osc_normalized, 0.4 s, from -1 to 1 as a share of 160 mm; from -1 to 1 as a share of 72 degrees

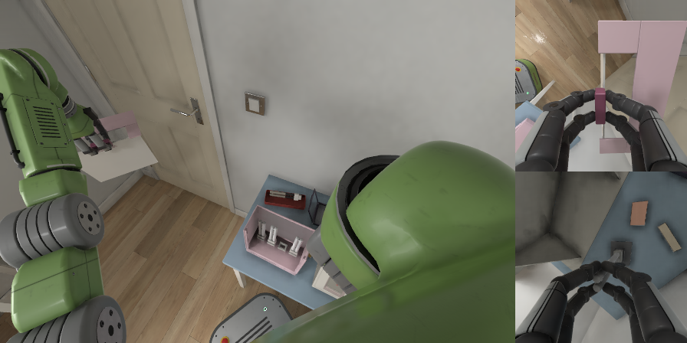R 37 -659 157, -35 18 -92, 82 -40 -40, 0, tips 19 -6 147, 18 7 148, -18 8 147, -18 -9 147. L 725 103 468, 27 -3 -96, 95 -12 27, 8, tips 18 10 146, 18 -14 146, -18 -13 146, -18 12 146. Base. Head -34 52. Camera 96 -45 896, 51 -34 -79, -56 -83 0

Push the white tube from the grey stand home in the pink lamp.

[0.001, -0.004, 0.039, 0.000, 0.000, 0.000, 1.00, 0.000, 0.151, -0.096, 0.000, -0.216, -0.158, 0.000, -0.202, -0.142, 0.000, 0.205, -0.142, 0.000, 0.000, 0.000, 0.000, 0.000, 0.000, 1.00, 0.000, 0.000, 0.000, 0.000, 0.000, 0.000, 0.000, 0.000, 0.000, 0.000, 0.000, 0.000, 0.000, 0.000, 0.000, 0.000, 0.000]
